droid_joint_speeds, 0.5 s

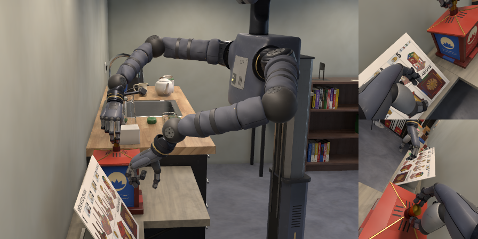R joints 96 33 -117 87 -56 30 140, 571 -61 265, 2 7 -100, 30 95 7, 32, tips 15 24 124, 24 70 125, 6 70 125, -10 40 63, -21 39 56. L joints 67 65 -91 103 74 -34 14, 521 250 203, -7 -12 -99, -87 50 0, 44, tips 15 -17 124, 23 -76 126, 6 -77 126, -10 -40 66, -22 -39 59. Torso joints 876. Base. Camera 771 1583 735, -25 -94 -23, -97 26 1

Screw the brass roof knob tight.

[-0.27, -0.10, 0.41, -0.43, 0.26, 0.71, -0.93, 0.74, 0.000, 0.010, 0.002, -0.002, -0.012, 0.000, 0.000, -0.012, 0.000, 0.000, 0.000, 0.005, -0.001, 0.000, 0.004, 0.00, 0.00, 0.00, -0.01, 0.01, 0.00, -0.01, 0.55, 0.000, 0.000, 0.000, 0.000, 0.000, 0.000, 0.000, 0.000, 0.000, 0.000, 0.000, 0.000, 0.000, 0.000, 0.000, 0.000, 0.000, 0.000, 0.000]
